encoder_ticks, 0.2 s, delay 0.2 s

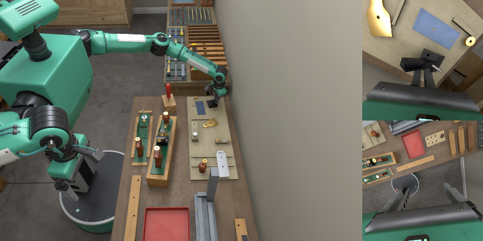R joints 14 118 10 118 126 -97 29, 376 -438 523, 0 0 -100, 0 -100 0, 110. L joints 76 29 -102 40 96 -69 -139, 764 380 55, 0 0 -100, -50 87 0, 9. Torso joints 687. Base. Camera 687 -718 1116, -9 65 -76, 99 12 -1
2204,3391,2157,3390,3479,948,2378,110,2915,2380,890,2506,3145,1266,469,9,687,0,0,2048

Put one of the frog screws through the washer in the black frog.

2203,3392,2157,3389,3479,948,2378,110,2912,2378,894,2498,3149,1265,461,24,687,0,0,2048
